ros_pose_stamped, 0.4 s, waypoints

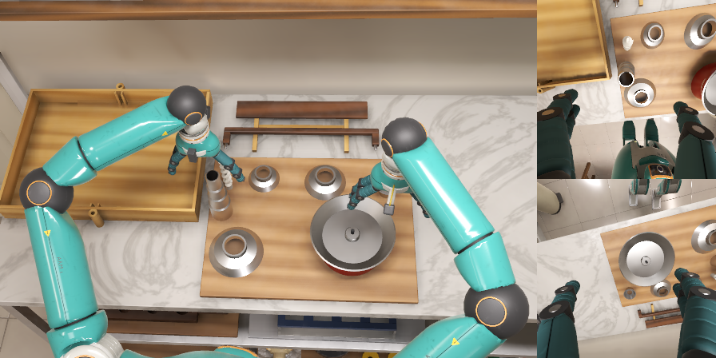R 487 -247 1155, 0 0 -100, 0 100 0, 126, tips 0 -75 146, 12 74 147, -12 74 147. L 520 146 1110, 0 0 -100, 0 -100 0, 126, tips 0 75 145, 12 -74 147, -12 -74 147. Base. Camera -121 -219 2282, 48 17 -86, 22 -97 -7
right_pose: {position: {x: 0.4870, y: -0.2471, z: 1.1551}, orientation: {x: 0.000, y: -1.000, z: -0.001, w: 0.000}}
right_gripper: {position: 0.1261}
right_thumb: {thumb_x: 0.0000, thumb_y: -0.0749, thumb_z: 0.1456}
right_index: {index_x: 0.0115, index_y: 0.0736, index_z: 0.1467}
right_middle: {middle_x: -0.0115, middle_y: 0.0736, middle_z: 0.1467}
left_pose: {position: {x: 0.5204, y: 0.1455, z: 1.1097}, orientation: {x: 1.000, y: 0.000, z: 0.000, w: 0.000}}
left_gripper: {position: 0.1261}
left_thumb: {thumb_x: 0.0000, thumb_y: 0.0751, thumb_z: 0.1454}
left_index: {index_x: 0.0115, index_y: -0.0740, index_z: 0.1466}
left_middle: {middle_x: -0.0115, middle_y: -0.0740, middle_z: 0.1466}
base: {forward: 0.0000, left: 0.0000, turn_left: 0.000}

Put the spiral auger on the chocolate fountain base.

right_pose: {position: {x: 0.4868, y: -0.2476, z: 1.1551}, orientation: {x: -0.001, y: -1.000, z: -0.001, w: 0.000}}
left_pose: {position: {x: 0.5202, y: 0.1451, z: 1.1099}, orientation: {x: 1.000, y: 0.000, z: 0.000, w: 0.000}}
base: {forward: 0.0306, left: 0.0437, turn_left: -0.048}
